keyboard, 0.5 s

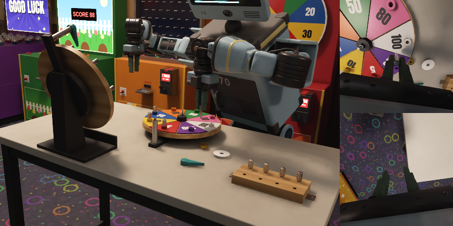R -165 298 1719, 0 100 0, -49 0 -87, 34. L 122 340 1228, 0 100 -1, 66 0 -75, 13. Base. Camera 1304, 1 29 96, 100 -3 0

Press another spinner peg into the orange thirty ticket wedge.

L> a61 r5 w122 e1 x12
